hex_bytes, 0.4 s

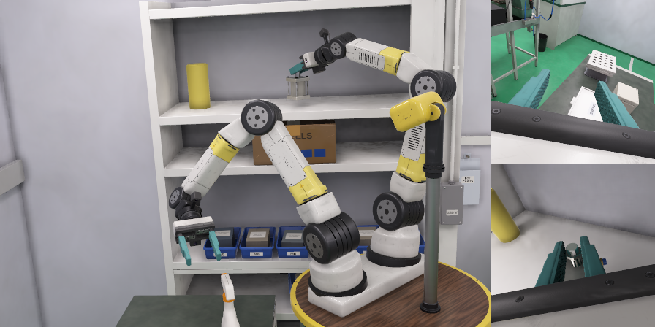R 177 202 2113, -53 35 77, 82 0 57, 23. L -148 616 1411, 26 31 -91, -96 0 -27, 70. Camera 1709, -1 25 97, 100 6 0

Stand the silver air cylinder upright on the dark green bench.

6DB6113DC8818157D3FFF8008008008008008005D7
